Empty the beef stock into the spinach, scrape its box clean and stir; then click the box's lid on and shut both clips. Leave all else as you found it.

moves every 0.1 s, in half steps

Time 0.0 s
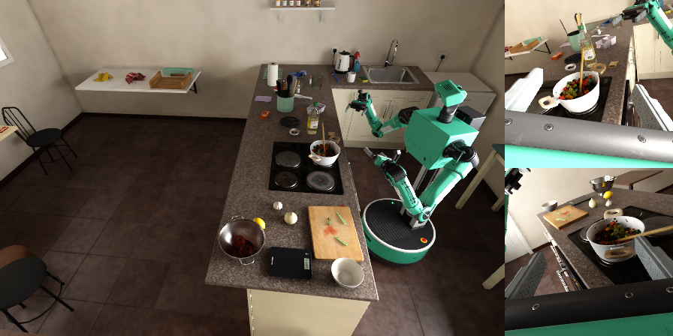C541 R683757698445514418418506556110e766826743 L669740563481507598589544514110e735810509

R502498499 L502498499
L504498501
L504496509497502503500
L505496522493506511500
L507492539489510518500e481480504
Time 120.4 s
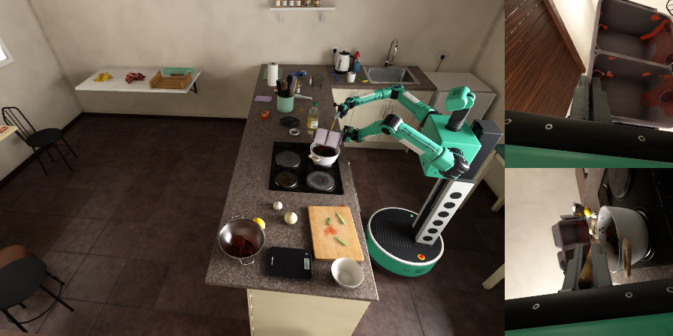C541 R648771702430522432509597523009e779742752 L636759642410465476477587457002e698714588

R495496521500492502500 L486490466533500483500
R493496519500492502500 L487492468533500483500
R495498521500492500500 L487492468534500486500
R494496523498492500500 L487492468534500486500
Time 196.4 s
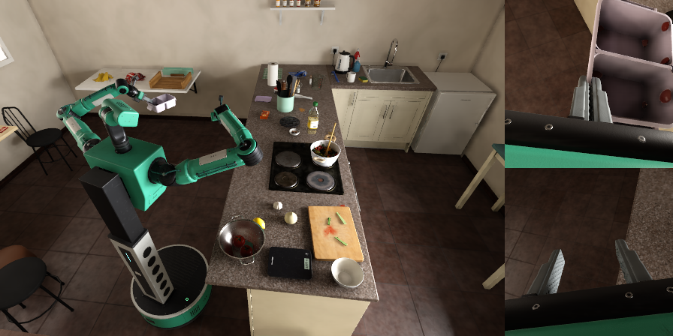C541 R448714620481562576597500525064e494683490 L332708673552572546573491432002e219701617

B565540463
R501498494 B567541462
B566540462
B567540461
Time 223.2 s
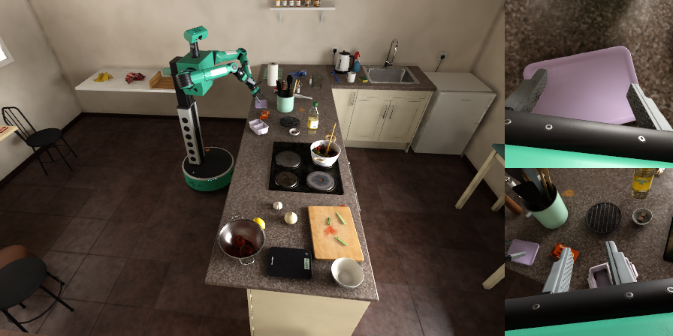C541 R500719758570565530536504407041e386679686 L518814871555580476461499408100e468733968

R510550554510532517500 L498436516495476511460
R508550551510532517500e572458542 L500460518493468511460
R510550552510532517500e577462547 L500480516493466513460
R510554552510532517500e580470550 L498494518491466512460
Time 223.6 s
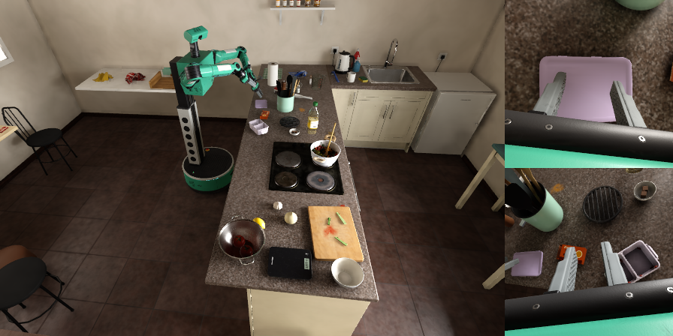C541 R503731771567572517509515402030e400671694 L518805875551584484484492402045e467729970

R511552550511532515500e579480550 L497498520491466512474
R508550551513532515500e580484554 L497498520493466513500
R508550551512532517500 L497496520493466513500
R508552551510532517500 L498496518493466513500
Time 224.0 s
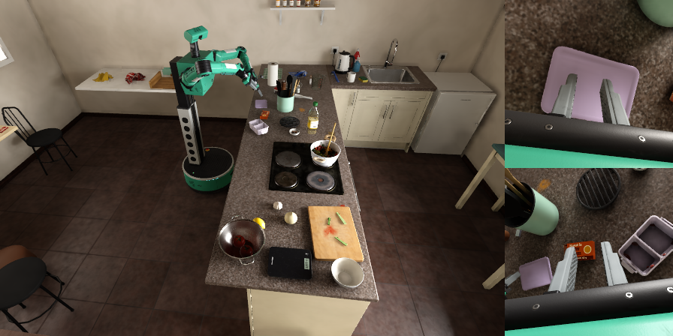C541 R505742781561579509484523404030e416667705 L518804879546588491509485402030e467729970

R508552551510532517500 L498498518493464513500
R508552553510532517500 L498498518493464513500e505496497
R508550551512532517500 L496498516491466512500e505492495
R506550551511532515500 L496496516491466510500e502494499
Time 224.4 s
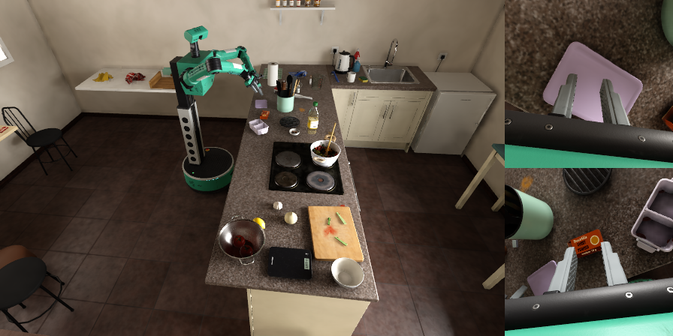C541 R507752791553585502462526411030e431668717 L518804882540592496532482407030e467728970

R506550551511532515500 L496496517493466513500
R506552551511532515500 L496496517493466513500
R508552553512532517500e557528561 L496496516493466513500
R506550553512532517500 L496496516493466513500
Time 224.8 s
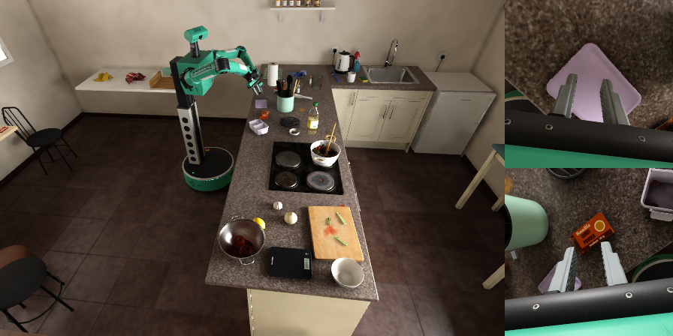C541 R510764804541591497437526427030e444673730 L518804887531595500558481421030e467728970

R506550553510532517500 L496496516493466513500
R506550551511532515500 L497494514491466512500
R508550553511530515500 L497496514491466512500
R508550553511532515500 L494496515493466513500
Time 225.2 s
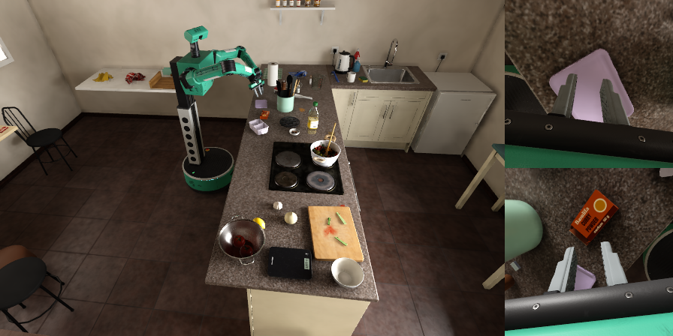C541 R512775815530595496419523445030e454681741 L518804890522598501578483439030e466728971

R506550553510532517500 L495496513493466513500
R506550553512530517500 L497496514493466513500
R506550553513530515500 L497496514493466513500
R508550553511532515500 L497494514493466511500
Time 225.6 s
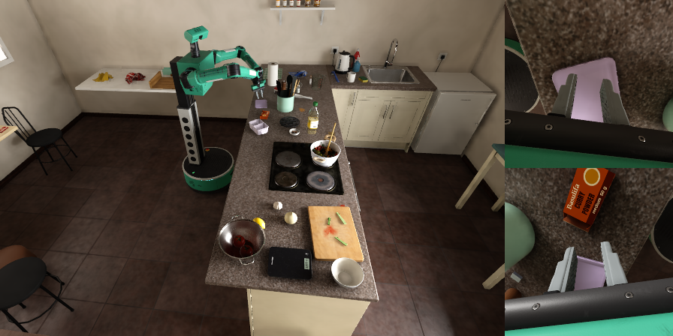C541 R514786827517599498407516467030e461691752 L518803893512599500591489461030e465728972

R508548553511532515500 L495494513493466511500
R507548555511532515500 L495496513491466512500
R507548555513532515500 L497496514491466512500
R507550555512532517500 L497496514493466513500
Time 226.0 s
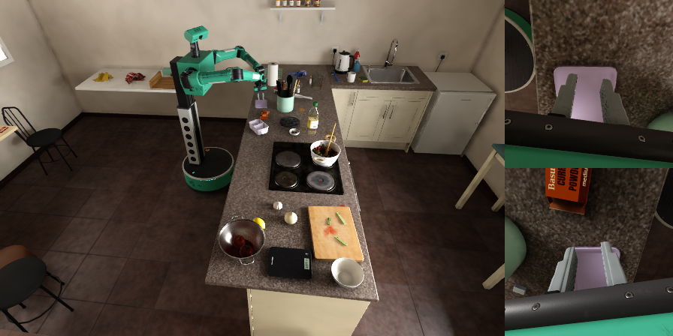C541 R516797839505600504401506491030e466703762 L517803896504600496599496485030e463729974

R506546551511530515500 L495496511493468513500
R503528532506518508500 L497496505494478507500
R499508512
L496496499500500500500
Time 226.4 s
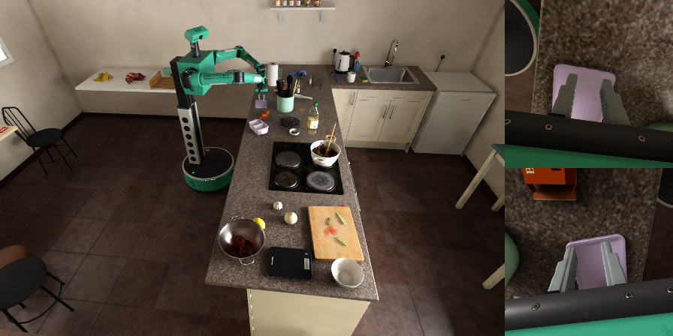C541 R517802845500600507400500502030e467711768 L517803898500600493600500498030e462729975

R497496497500500500500
hold
hold
hold
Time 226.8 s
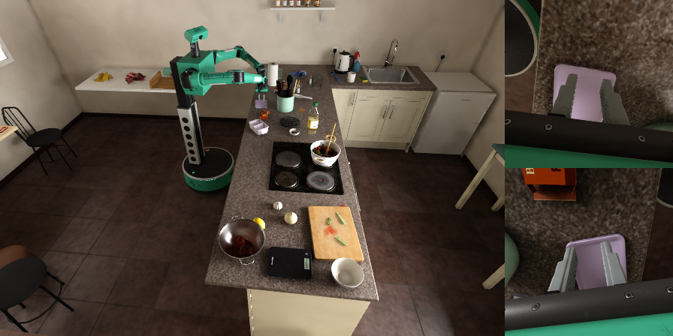C541 R517802845500600507400500502030e468711769 L517803898500600493600500498030e462729975

hold
R497498495 L497496495
Le508496494
L499498496
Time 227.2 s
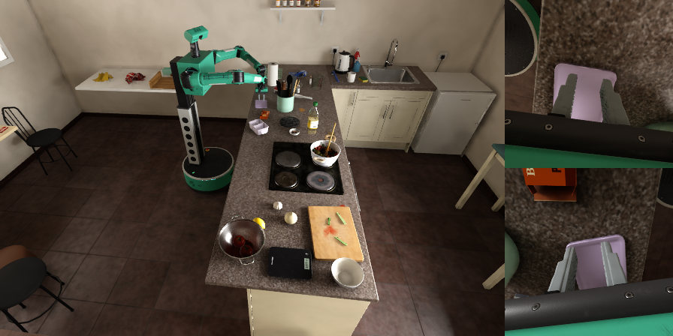C541 R517802844500600507400500502030e467711768 L517802897500600493600500498030e462728975

R499500498
hold
R498498500
hold
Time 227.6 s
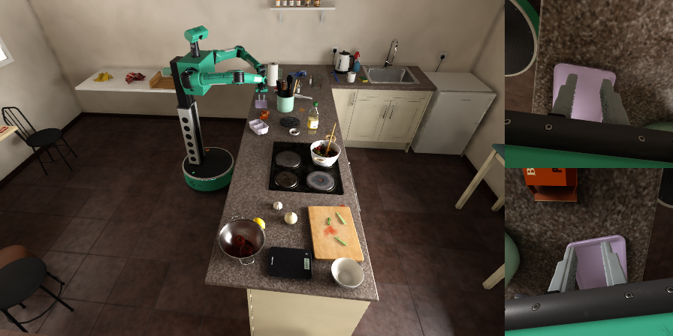C541 R517802844500600507400500502030e468712769 L517803897500600493600500498030e462728974

hold
R496504499500500500540 L496504499500500500540
R497542505500500500540 L497542497500500500540
R499582514500498500538 L497582495500500500530
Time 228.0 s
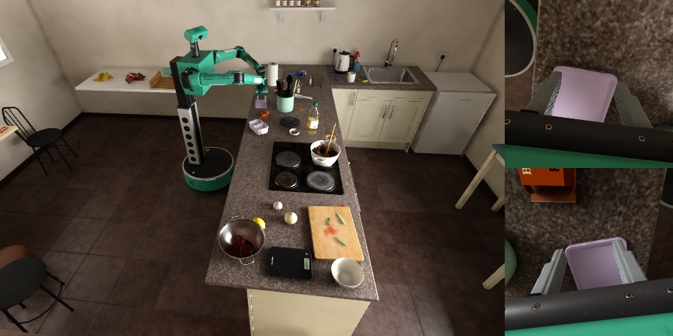C541 R517808845500600507400500502069e468714770 L517808897500600493600500498070e462729974

R498592516 L497592495
R499578512 L497578495
R497558505 L497556495e514518483
R496542501 L495540495
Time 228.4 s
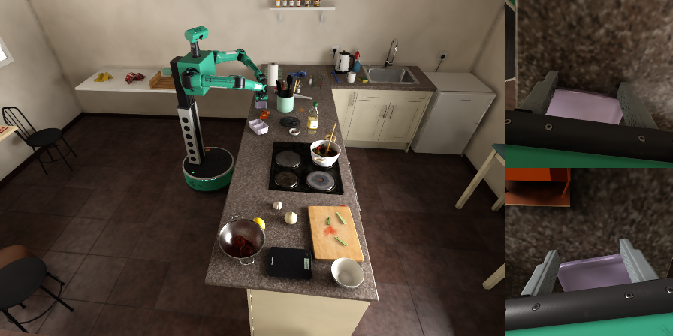C541 R517823848500600507400499501075e468725775 L517824896499600493600501498074e465735971

R496522499 L497520497
hold
hold
R500500500
